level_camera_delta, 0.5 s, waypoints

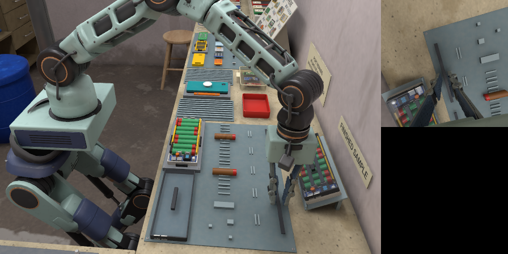R 207 584 557, 0 100 -1, -100 0 9, 18. Camera 1421, 0 57 82, 100 1 0

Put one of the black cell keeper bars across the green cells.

R500506500500500500500
